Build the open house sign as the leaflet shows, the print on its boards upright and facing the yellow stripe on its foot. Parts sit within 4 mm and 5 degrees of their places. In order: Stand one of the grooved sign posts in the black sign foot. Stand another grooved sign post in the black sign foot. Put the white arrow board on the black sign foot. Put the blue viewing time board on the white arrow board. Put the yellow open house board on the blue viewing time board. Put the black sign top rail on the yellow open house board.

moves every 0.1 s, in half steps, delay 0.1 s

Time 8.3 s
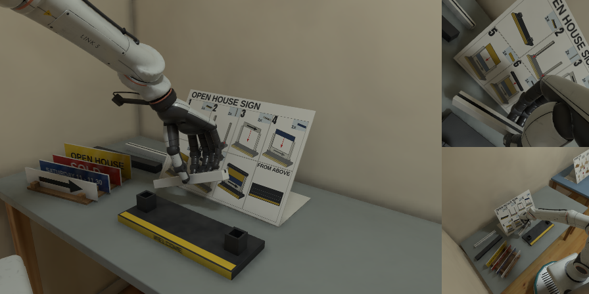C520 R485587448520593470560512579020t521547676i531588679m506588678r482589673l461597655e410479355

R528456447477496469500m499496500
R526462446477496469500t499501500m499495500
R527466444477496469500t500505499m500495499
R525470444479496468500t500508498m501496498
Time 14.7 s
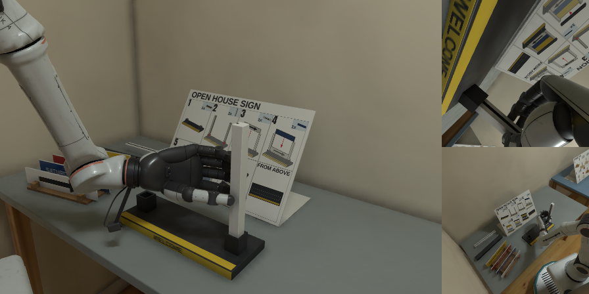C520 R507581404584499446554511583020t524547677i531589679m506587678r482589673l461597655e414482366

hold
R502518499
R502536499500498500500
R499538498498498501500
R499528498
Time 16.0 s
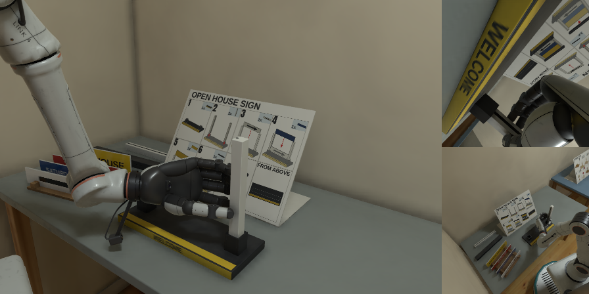C520 R507589405584499446553511584022t521544677i531588679m505586679r482589673l461597655e418486374

Rt501499499i500503500m500503499r500503500l500503500
Rt501498500i500503500m500503500r500503500l500503500
Rt500495500i500506500m500505500r500505500l500505500
Rt499497500i499503499m500503500r500502500l500502500
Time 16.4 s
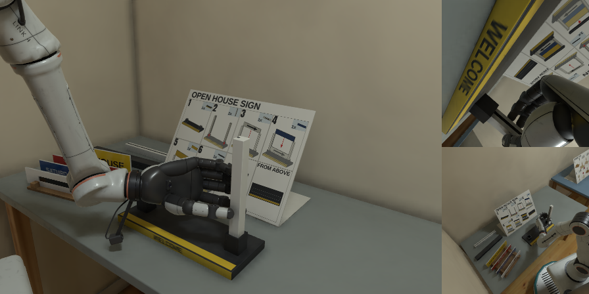C520 R507588405584499446553512584026t522544677i531592679m505589678r482592673l461600655e418486374

R498498501t499500499i499498499m501500500r500498500l500498500
R484494509t499497499i499501499m500503500r500502500l500501500
R465490525t500496500l500501500
R451488547504500505500l501500500
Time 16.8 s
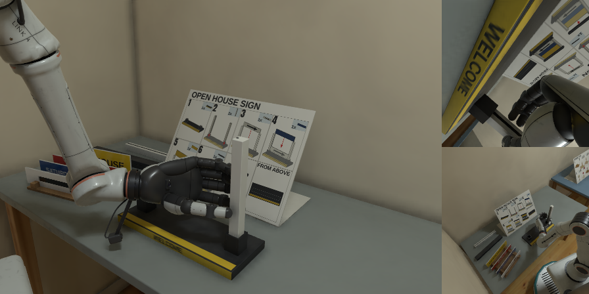C520 R506588406584499447553512584031t522541676i530593678m506592678r482593673l461601655e417485374

R444486565509502509500l500497500
R442486580511502515500l500497500
R443490586513502518500
R444492588516502519500
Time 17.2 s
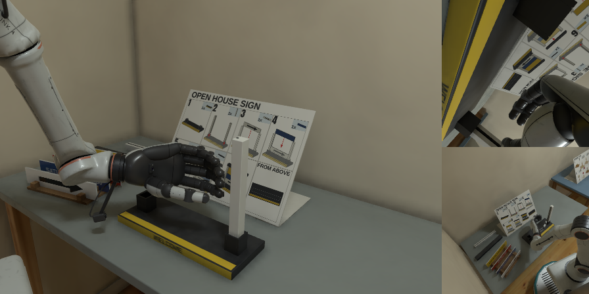C520 R494586419584507446553511584037t522537677i530596678m505595678r482597673l461600655e410484374

R443490590516502521500
R444490590516502521500
R446492589517502523500
R446492589517502523500
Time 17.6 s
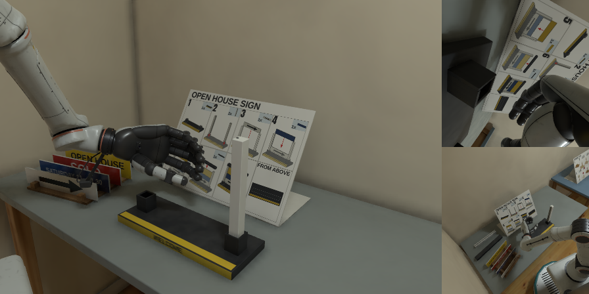C520 R480586441580527447553509585037t522537677i530596678m505595678r482597673l461599655e405485376

R446490589520502524500
R446492589520502524500
R448492588521502526500
R448494588521502526500
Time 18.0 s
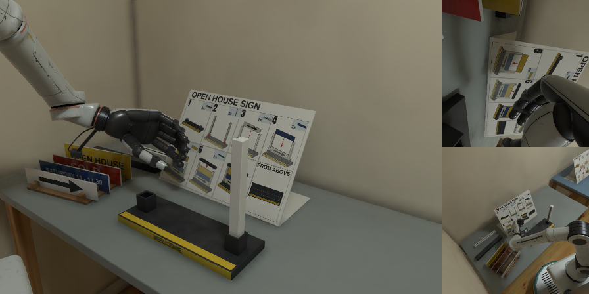C520 R467585461573547450553508585037t522537677i530596678m505595678r482597673l461599655e403487381

R448492588523502525500
R450494587523502527500
R453494588524502528500
R455498589522502529500
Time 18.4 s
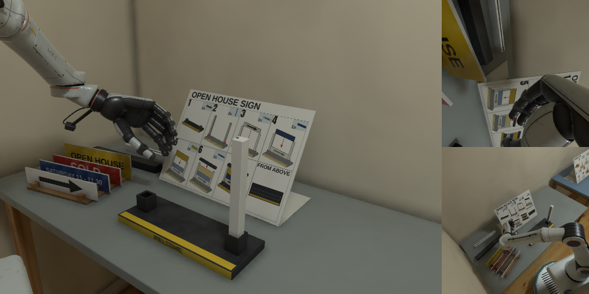C520 R456585479562565456554505584037t522537677i530596678m505595678r482597673l461599655e402490386

R460502589524502528500
R465506591524502528500
R469510591524502528500
R475514593525502530500
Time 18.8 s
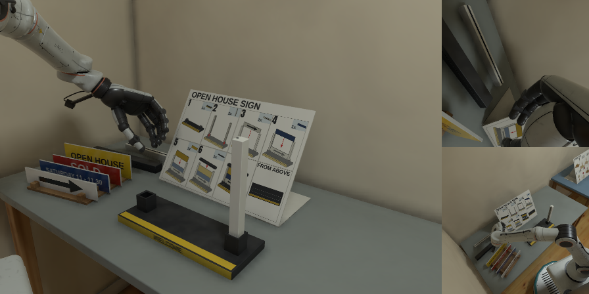C520 R446587499546583467554504584037t522537677i530596678m505595678r482597673l461599655e402495393

R479518593527502529500
R486522593527502529500
R486526594527502529500
R492526592524502528500
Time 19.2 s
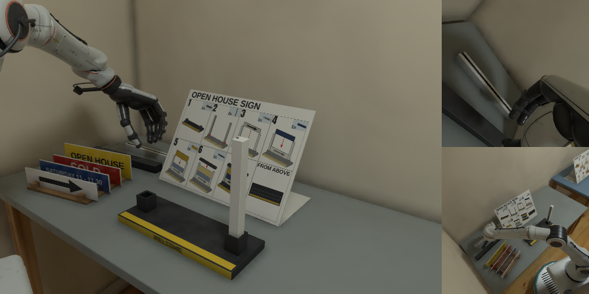C520 R439592521526595481555502583037t522537677i530596678m505595678r482597673l461599655e405503403

R496528588523504527500
R501526574523504525500
R501522559520502519500
R503510536514502511500
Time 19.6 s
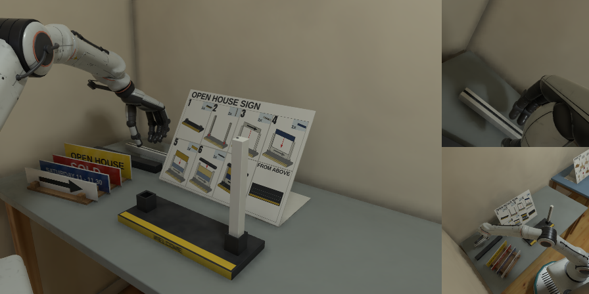C520 R436599541506600495557501582037t522537677i530596678m505595678r482597673l461599655e409514413

hold
hold
hold
R501500497
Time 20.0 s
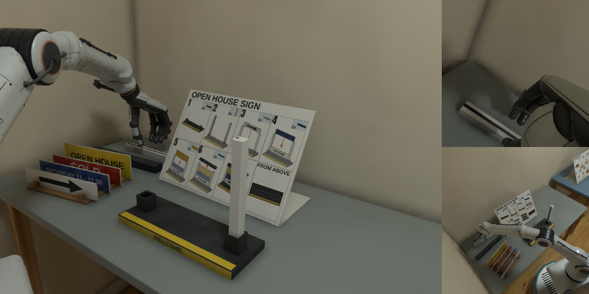C520 R436600547501600500557500582037t522537677i530596678m505595678r482597673l461599655e410517415

hold
R499506498
R500526500
R499544503501500502500
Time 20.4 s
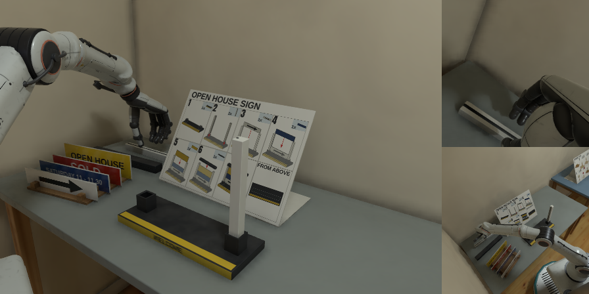C520 R436601547501600501557499582037t522537677i530596678m505595678r482597673l461599655e410517415

R500546500
R501532497
R501516497
hold
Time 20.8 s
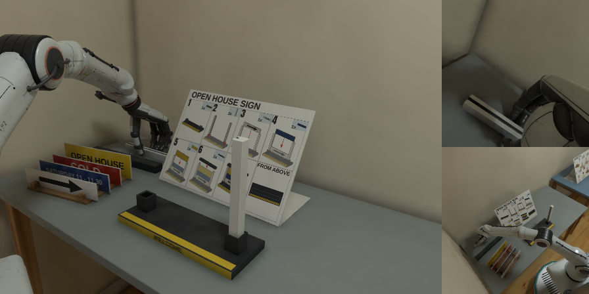C520 R436610547500600500557500582037t522537677i530596678m505595678r482597673l461599655e410520417

R499498498
hold
Rt500504500i501494501m500493501r500492500
Rt501515500
Ri501494501m500493500
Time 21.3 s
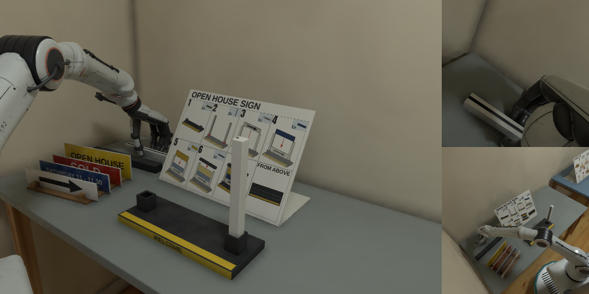C520 R436611547500600501557500582032t522540677i530593679m505591679r482592673l461599655e410520417

Ri500494500
Rt501506499i499493499m500495498
Ri499492499m501492497r500498499
Rm501490496
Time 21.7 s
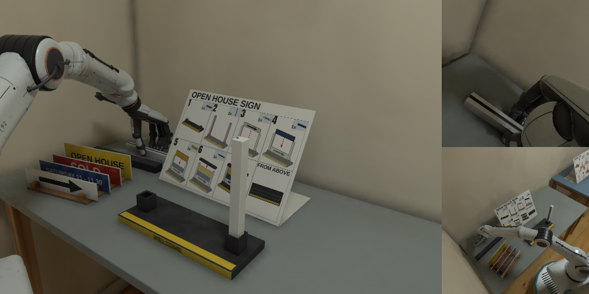C520 R436610547500600501557499582021t522547678i530589680m505589679r482589673l461599655e410520417

Ri500494499m501489496r500499500
Rt500508498i500496499m501489495r500501500
hold
hold
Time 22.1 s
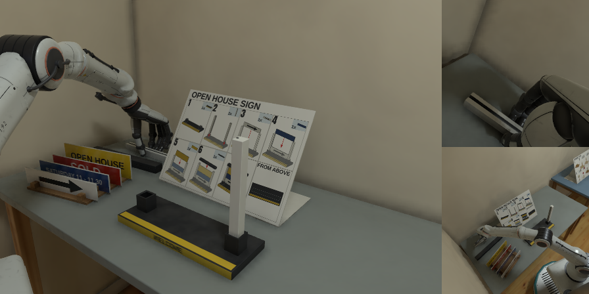C520 R436610547500600501557499582020t523545678i530587680m506585678r482588672l461599655e410520417

R499478494
R498452490502500504500
R497426475509500509500
R496416458512500516500
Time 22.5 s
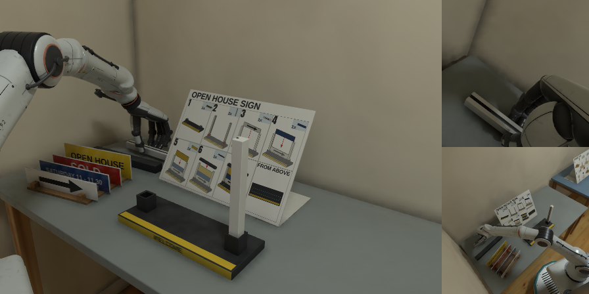C520 R435606547499600501557500582020t523545678i530587680m507584677r482589672l461599655e410518415

R493410446517500523500
R493410442519500527500
R493410437517500527500
R495412436517500527500
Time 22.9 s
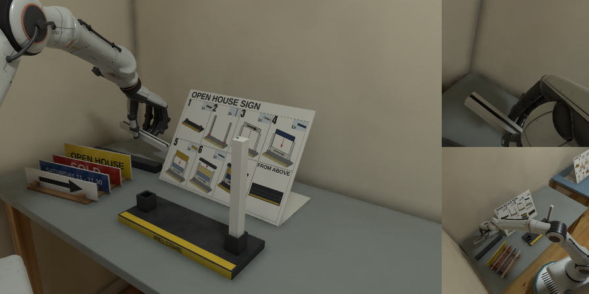C520 R433588537484598514557498582020t524545678i530587680m507584677r482589672l461599655e412500400

R499418432517500527500
R504422428518498529500
R508432426517498527500
R513440423517500527500
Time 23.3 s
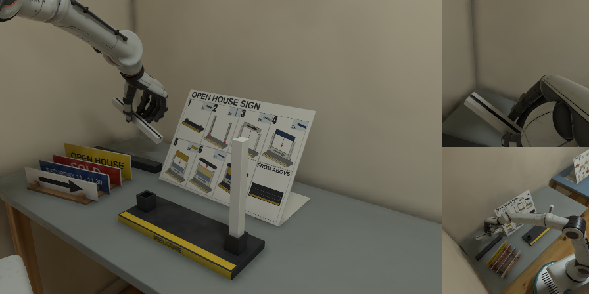C520 R432570524465590527557497582020t524545678i530587680m507584677r482589672l461599655e413488380

R518450419517500527500
R526454413517498527500
R532462406517498527500
R535470404518498529500
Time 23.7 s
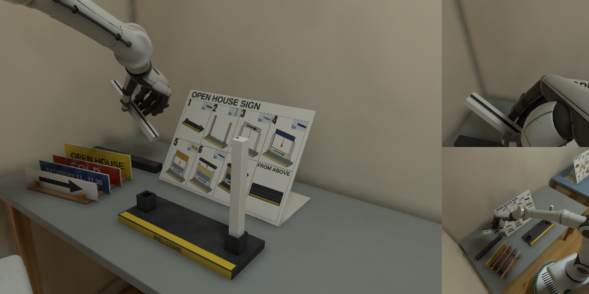C520 R435559507450577539558497581020t524545678i530587680m507584677r482589672l461599655e412481363

R536478402520498528500
R538484401520498528500
R539492398520498528500
R538500401521498530500
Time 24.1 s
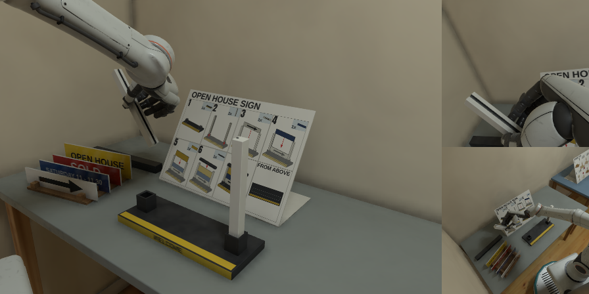C520 R442553487436559549559496581020t523545678i530587680m507584677r482589672l461599655e409479351

R538510401521496532500
R536516402521496530500
R533524405521496530500
R532530406521496532500
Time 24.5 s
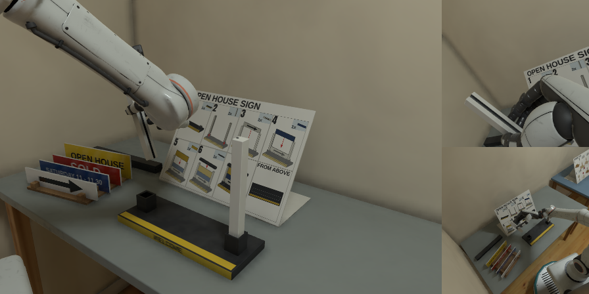C520 R450553466426536557559496580020t523545678i530586680m507584677r482589672l461599655e412479349

R530532413521496530500
R528532419520498528500
R522530439515496522500
R514532458509496516500
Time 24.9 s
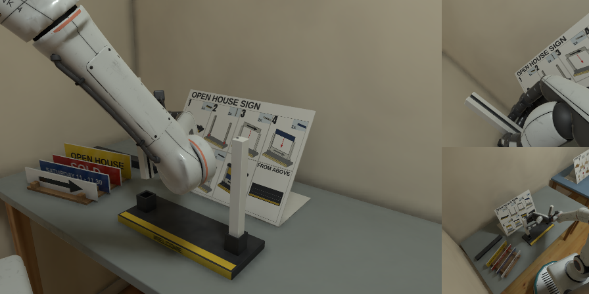C520 R457560446421509561561496579020t523545678i530586680m507584677r482589672l461599655e428483353

R507524477507496510500
R501510488
hold
R499498498
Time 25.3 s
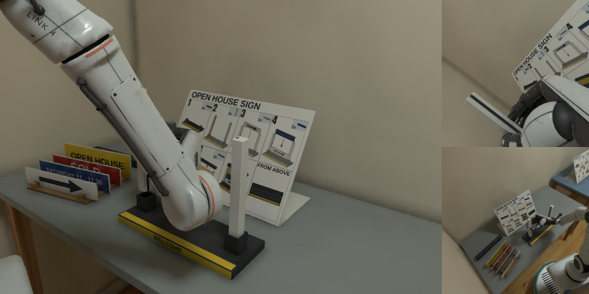C520 R458563441420502560560496580020t523545678i530586680m507584677r482589672l461599655e434485354

hold
hold
R500504500503496501500
R503508501505494502500
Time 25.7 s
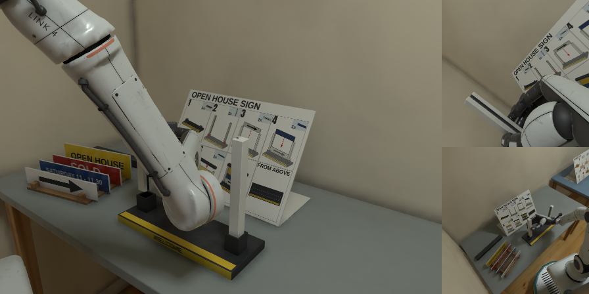C520 R458563441419502559559496581020t524545678i530586680m507584677r482589672l461599655e434485354

R503510501507494501500
R502508499507494501500
R502508499508494503500
R502508499508494503500
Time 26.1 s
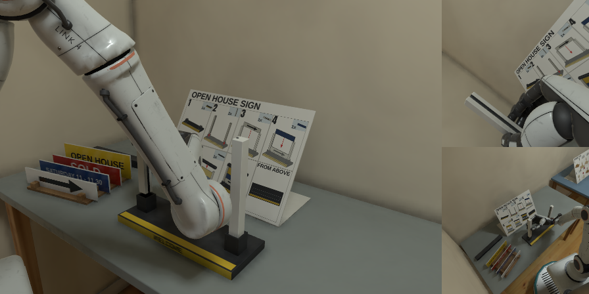C520 R458565441416498555555493583020t523545678i530586680m507584677r482589672l461599655e440488357

R500508500
R499506498
R499506498
R499510498
